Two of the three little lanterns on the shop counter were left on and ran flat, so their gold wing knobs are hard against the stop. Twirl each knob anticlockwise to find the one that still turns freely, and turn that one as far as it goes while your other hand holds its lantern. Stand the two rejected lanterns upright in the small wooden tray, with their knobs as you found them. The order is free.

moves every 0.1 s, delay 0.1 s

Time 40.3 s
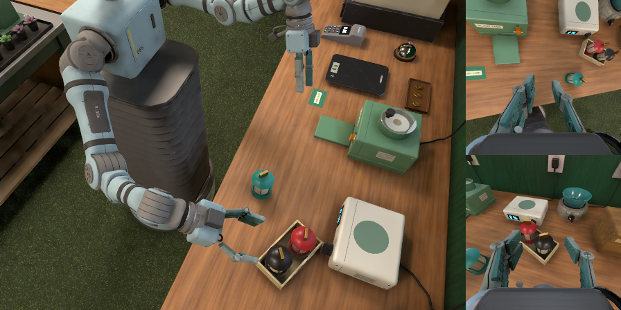C556 R512680311586550489488500401078e421677353 L548661415516591462457472414032e498639469

hold
hold
hold
hold
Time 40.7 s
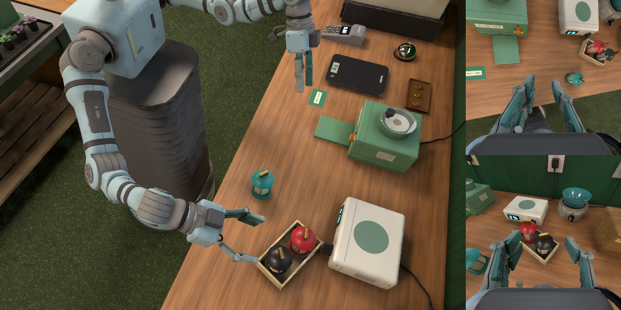C556 R512680311586550489488500401078e421677353 L548661415516591462457472414032e498639469

done
